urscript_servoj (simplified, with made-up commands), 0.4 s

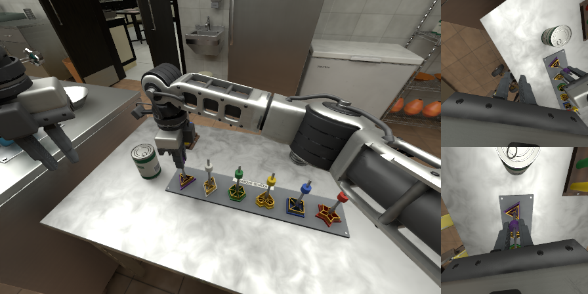R joints 81 -12 -80 62 -103 96 164, 439 126 104, 0 0 -100, 100 -3 0, 18. L joints 131 73 -109 127 111 -99 90, 315 285 233, 0 0 -100, 59 -81 0, 20. Torso joints 256. Base. Head 3 43. Camera 123 4 451, 73 4 -68, 5 -100 0
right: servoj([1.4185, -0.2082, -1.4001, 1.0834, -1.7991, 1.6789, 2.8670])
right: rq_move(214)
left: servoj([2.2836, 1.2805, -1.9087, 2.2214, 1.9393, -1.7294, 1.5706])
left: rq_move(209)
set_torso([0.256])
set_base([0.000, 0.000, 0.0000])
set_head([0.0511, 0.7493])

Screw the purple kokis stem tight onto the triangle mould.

right: servoj([1.4454, -0.2027, -1.4498, 1.0857, -1.7493, 1.6424, 1.9928])
right: rq_move(179)
set_base([0.000, 0.000, 0.0001])
